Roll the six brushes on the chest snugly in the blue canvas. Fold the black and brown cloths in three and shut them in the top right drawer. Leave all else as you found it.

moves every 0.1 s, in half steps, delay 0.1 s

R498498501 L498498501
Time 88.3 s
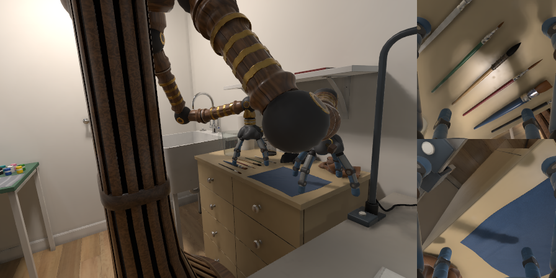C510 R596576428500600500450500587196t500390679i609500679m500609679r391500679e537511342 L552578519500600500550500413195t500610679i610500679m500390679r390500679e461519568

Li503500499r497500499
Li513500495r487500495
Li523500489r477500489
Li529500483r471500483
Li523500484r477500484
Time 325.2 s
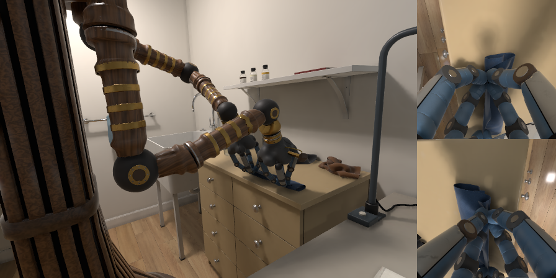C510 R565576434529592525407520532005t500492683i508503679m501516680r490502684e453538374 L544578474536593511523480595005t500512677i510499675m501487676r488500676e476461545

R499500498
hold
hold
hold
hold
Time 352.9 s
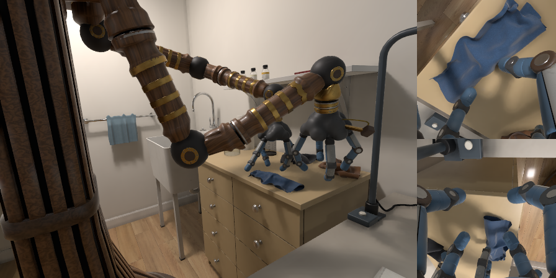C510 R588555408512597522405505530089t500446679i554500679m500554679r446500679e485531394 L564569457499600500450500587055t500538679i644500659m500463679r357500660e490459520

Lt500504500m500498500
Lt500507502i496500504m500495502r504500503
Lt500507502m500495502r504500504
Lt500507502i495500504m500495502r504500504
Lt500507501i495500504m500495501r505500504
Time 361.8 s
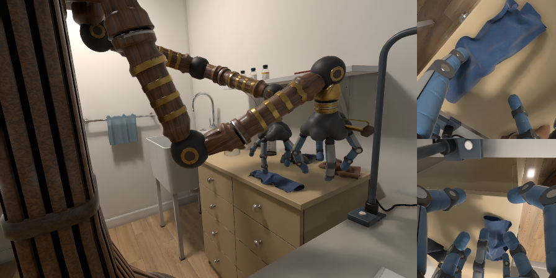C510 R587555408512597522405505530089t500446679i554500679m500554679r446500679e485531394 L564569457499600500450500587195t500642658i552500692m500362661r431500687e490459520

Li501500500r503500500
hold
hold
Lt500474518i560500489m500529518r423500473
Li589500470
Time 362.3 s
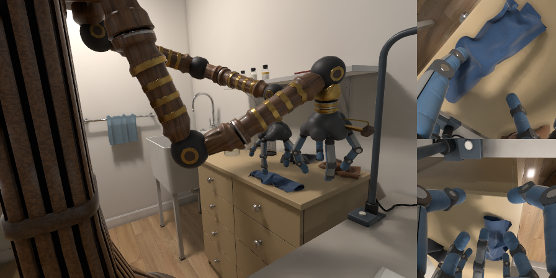C510 R587555408512597522405505530089t500446679i554500679m500554679r446500679e485531394 L564569457499600500450500587195t500637663i564500692m500366665r419500687e490459520

Lt500479514m500523513
Lt500487507i541500476m500510505r479500486
Lr491500493
Lt500495502i509500492
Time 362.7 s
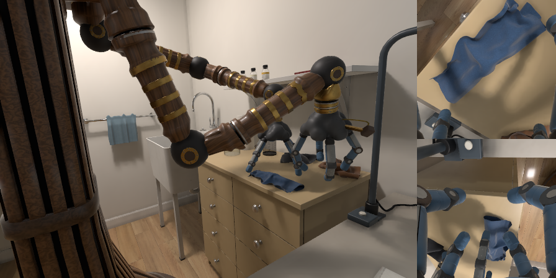C510 R587555408512597522405505530089t500446679i554500679m500554679r446500679e485531394 L564569457499600500450500587195t500611679i640500663m500389679r357500660e490459520

Li506500495
hold
hold
L498496499500502500500t500495500m500506500
L498496499500504500500t500489500m500511500
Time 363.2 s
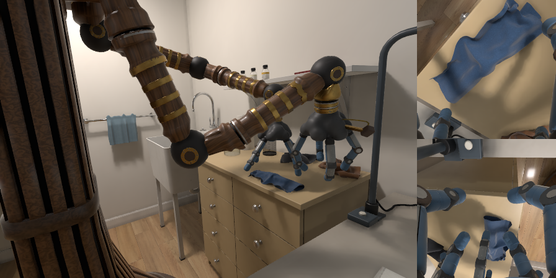C510 R587555408512597522405505530089t500446679i554500679m500554679r446500679e485532394 L564568457499600500451500587195t500608679i646500657m500392679r354500658e490459520

L498498501500506500500t500488500m500511500
L496498501500508500500t500491499m500510499
L496498501499508498500t500494500m500510500
L498496501499510498500t500495500m500511500
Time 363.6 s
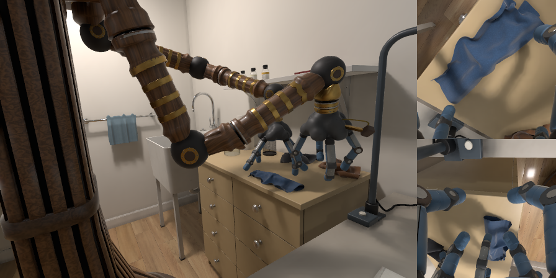C510 R588555408512597522405505530089t500446679i554500679m500554679r446500679e485531394 L564568457500600500456500590169t500595679i646500657m500407679r354500658e490459520

L498496501500510500500t500494500m500511500
L498496499500512500500t500493500m500511500e504494493
L498498499500514500500t500493500m500511500
L498496501500514500500t500492500m500511500
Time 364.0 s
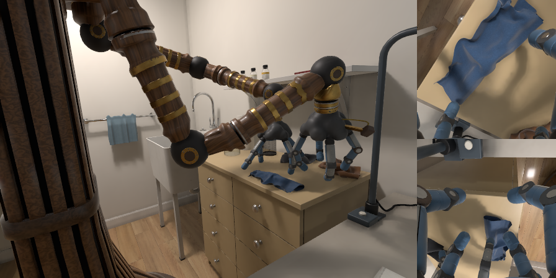C510 R587555408512597522405505530089t500446679i554500679m500554679r446500679e485532394 L564568457500600500463500593150t500588679i646500657m500418679r354500658e491458520

L498496501500516500500t500492500m500511500
L498496501500516500500t500492500m500512500
L498496501500518500500t500492500m500512500
L498496501500518500500t500492500m500512500
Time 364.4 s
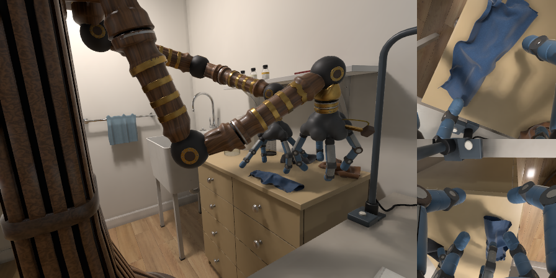C510 R587555408512597522405505530089t500446679i554500679m500554679r446500679e485532394 L564568457500600500477500597123t500576679i646500657m500434679r354500658e491458520

L498496499500518500500t500492500m500512500
L496498499500520500500t500490500m500512500
L496498501500520500500t500488500m500513500
L498498501500518500500t500488500m500513500e501494496
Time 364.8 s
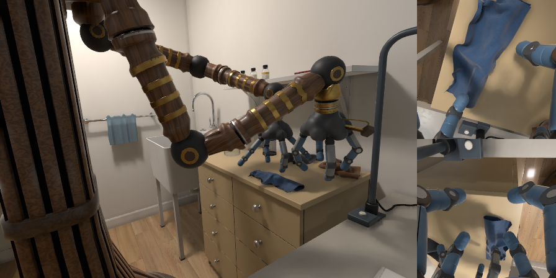C510 R588555408512597522405505530089t500446679i554500679m500554679r446500679e485532394 L564568457499600500490500599100t500566679i646500657m500446679r354500658e491458520

L498498501501518498500t500488500m500513500
L498498501501520498500t500488500m500506500
L498498501500520500500t500488500m500505500
L498498501500520500500t500488500
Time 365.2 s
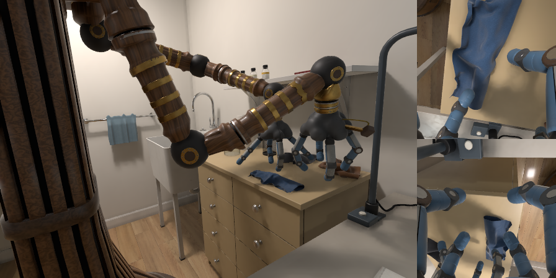C510 R587555408512597522405505530089t500446679i554500679m500554679r446500679e485532394 L564568457500600500507500600070t500549679i646500657m500459679r354500658e491457520

L498498501500520500500t500499500m500504499
L498498501500518500500t500497498i498500502m500508497r503500502
L498498499500518500500t500495500i500501500m500501500r499500500
L496498499500520500500t500495499i499500500m500503499r500500501
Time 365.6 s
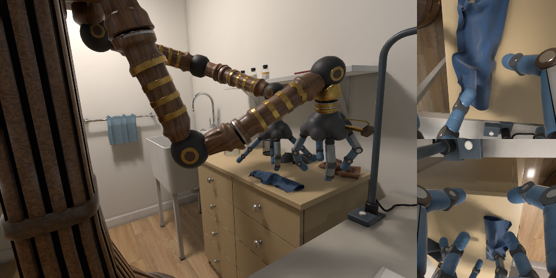C510 R588555408512597522405505530089t500446679i554500679m500554679r446500679e485532394 L565568457500600500519500598060t500544678i645500658m500465678r356500659e491457520

L496498501500520500500t500494499i497500503m500506498r504500504
L498498501498518499500t500499501i501500499m500497501r499500500e503496497
L498498501498518499500t500500501i505500496
L498498501500520500500i503500497m500494502
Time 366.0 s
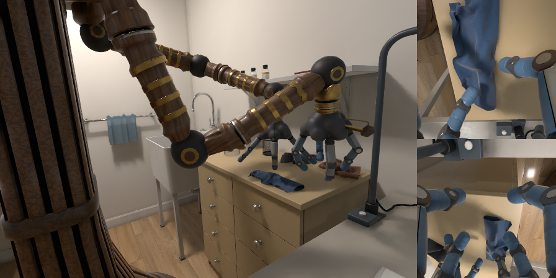C510 R587555408512597522405505530089t500446679i554500679m500554679r446500679e485532394 L565568457500600500536500593055t500539679i645500659m500464678r356500659e491456520

L498498501500520500500
L498498501500518500500i501500499
L498500501501518498500i504500496
L498500499501520498500
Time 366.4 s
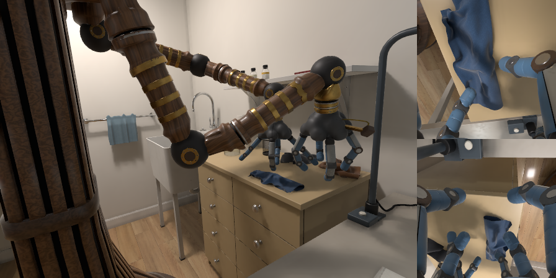C510 R588555408512597522405505530089t500446679i554500679m500554679r446500679e485532394 L565568458499600500548500588058t500539679i643500660m500462679r354500658e491456520

L498500501500520500500i503500497
L498500501500518500500i504500497
L496500501500518500500
L496500499500520500500i502500498
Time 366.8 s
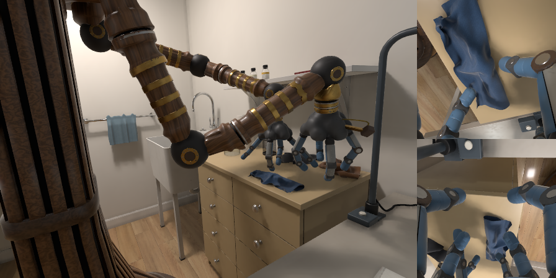C510 R588555408512597522405505530089t500446679i554500679m500554679r446500679e485532394 L565568458500600500562500579058t500539679i646500658m500462679r354500657e491456520

L498500499500520500500e502498492
L498500501500520500500
L498500501500518500500
L498502501500516500500
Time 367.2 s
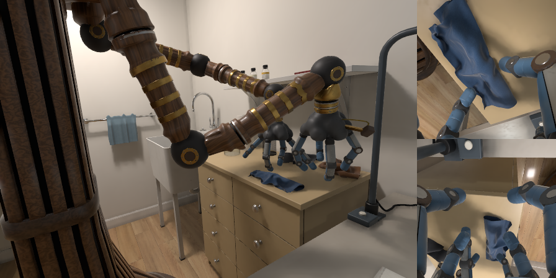C510 R588555408512597522405505530089t500446679i554500679m500554679r446500679e485532394 L565569458499600500572500570058t500539679i646500657m500462679r354500657e492456519

L498500501500516500500
L498500501501516498500
L498500499501514498500
L498500499498512499500
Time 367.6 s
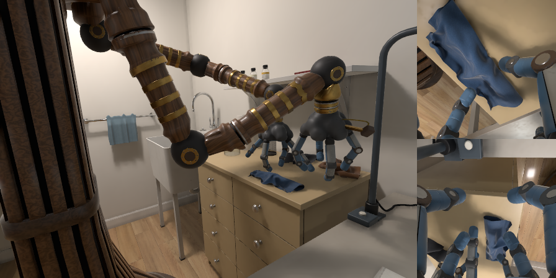C510 R588555408512597522405505530089t500446679i554500679m500554679r446500679e485532394 L565569458500600501580500560058t500539679i646500657m500462679r354500657e492456519

L496500501498510499500
L498500501500510500500
L498500501500508500500
L498500499500508500500
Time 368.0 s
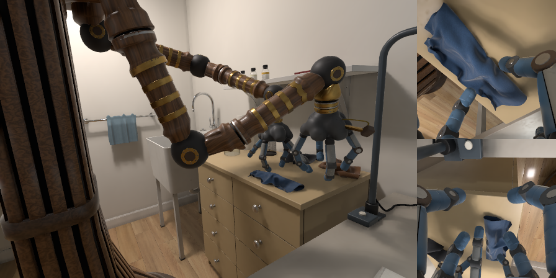C510 R587555408512597522405505530089t500446679i554500679m500554679r446500679e485532394 L565570458500600500585500553058t500539679i646500657m500462679r354500657e492457519

L498500501500506500500
L496498501500504500500e502498494
Le504496493
hold
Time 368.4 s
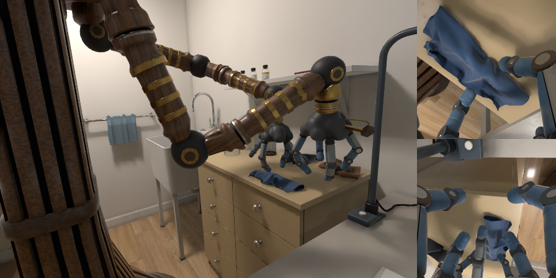C510 R588555408512597522405505530089t500446679i554500679m500554679r446500679e485531394 L565570458499600500587500550058t500539679i646500657m500462679r354500657e492456519

hold
L498502499
L498506501
L498512501
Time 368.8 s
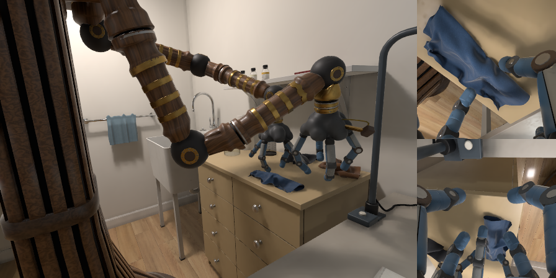C510 R587555408512597522405505530089t500446679i554500679m500554679r446500679e485532394 L565571458499600500587500550058t500539679i646500657m500462679r354500657e492457518

L498516501
L496518499
L498516501
L498516501
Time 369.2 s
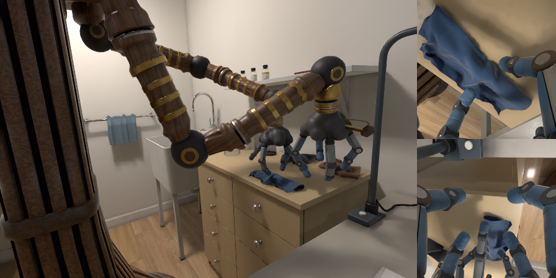C510 R588555408512597522405505530089t500446679i554500679m500554679r446500679e485532394 L565575458499600500587501550058t500539679i646500657m500462679r354500657e491459517

L498518501
L496518499
L498516501
L498512501
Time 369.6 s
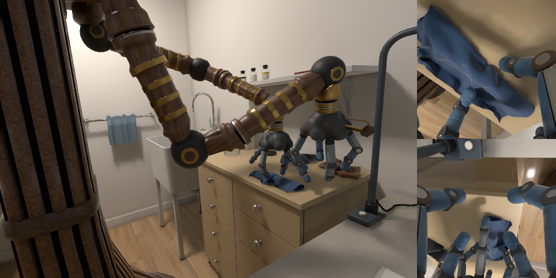C510 R588555408512597522405505530089t500446679i554500679m500554679r446500679e485532394 L565579458499600500587501550058t500539679i646500657m500462679r354500657e491462515

L498508499
hold
hold
L496498501
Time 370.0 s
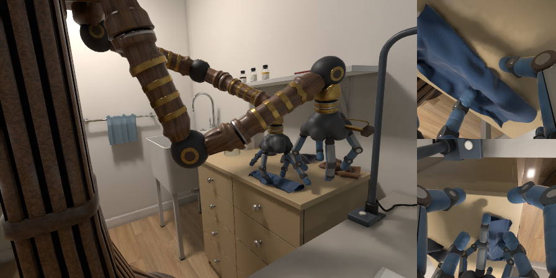C510 R588555408512597522405505530089t500446679i554500679m500554679r446500679e485532394 L565581458499600500586500550058t500539679i646500657m500462679r354500657e491463514

hold
Lt500497500m500503500
L496498501t500492500m500509500
L494498498t500488500m500512500
L492498498t500488500m500513500
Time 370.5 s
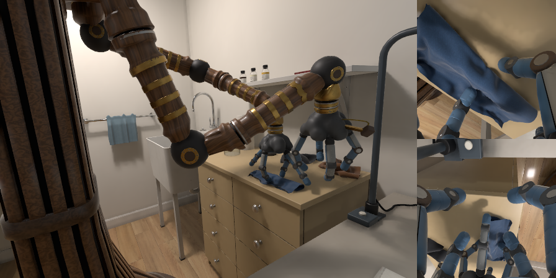C510 R588555408512597522405505530089t500446679i554500679m500554679r446500679e485532394 L565581457499600500586500550043t500531679i646500657m500468679r354500657e491463515

L492498498t500488500m500513500
L494498498t500496500m500504499
L494498498t500495498i497500502m500508497r502500502
L492498498t500492496i493500506m500512494r508500506
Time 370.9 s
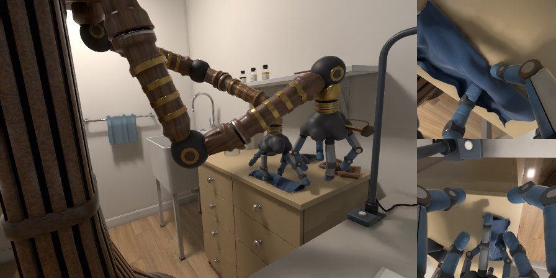C510 R587555408512597522405505530089t500446679i554500679m500554679r446500679e485532394 L564581457500600500587500550023t500522679i645500658m500479678r354500658e491463515

Li492500506
L494498500i492500506r508500506
L492498500i492500506r508500506e504496495
L492500498i492500505r508500505
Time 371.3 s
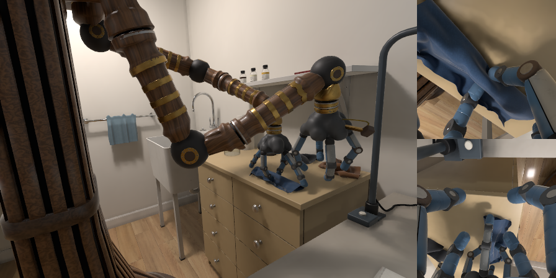C510 R587555408512597522405505530089t500446679i554500679m500554679r446500679e485531394 L563581457500600500586500550014t500518677i636500665m500485676r364500665e491463516

L494500498i492500505r508500505
L494500498i492500505r508500505
L492498498i492500505r507500504
L492498498i492500505r507500504
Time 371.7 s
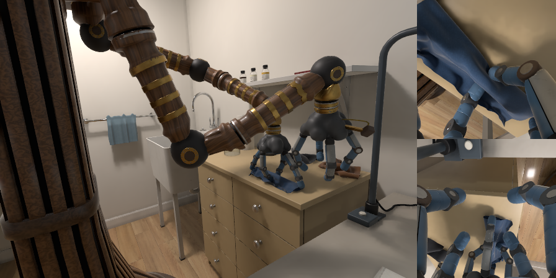C510 R587555408512597522405505530089t500446679i554500679m500554679r446500679e485531394 L562581456499600500587500550014t500518677i626500672m500485676r374500671e491462516

L494500500i491500504r507500504
L496500501i492500504r506500503
Lr506500503
hold
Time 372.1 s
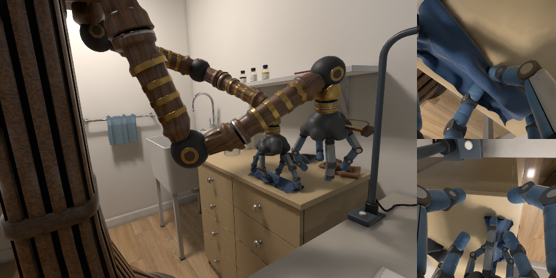C510 R587555408512597522405505530089t500446679i554500679m500554679r446500679e485531394 L561581456500600500587500550014t500518677i617500676m500485676r382500675e491462516

hold
Lr502500501
hold
hold
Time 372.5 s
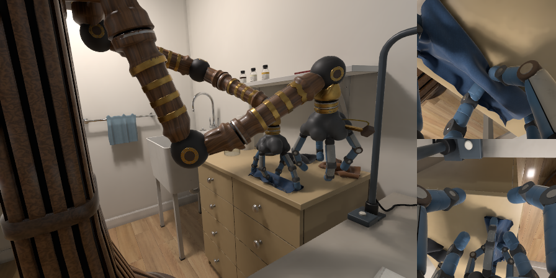C510 R587555408512597522405505530089t500446679i554500679m500554679r446500679e485531394 L562581456499600500587500550014t500518677i616500677m500485676r384500677e491462516

hold
hold
hold
hold
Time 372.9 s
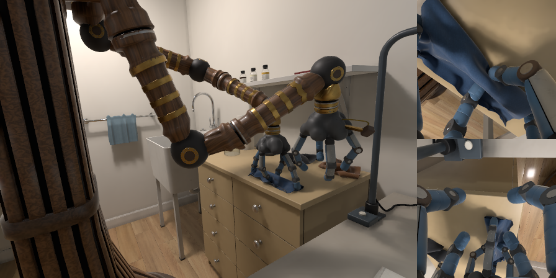C510 R587555408512597522405505530089t500446679i554500679m500554679r446500679e485531394 L562581456499600500586500550014t500518677i616500677m500485676r384500677e491462516

hold
hold
hold
hold
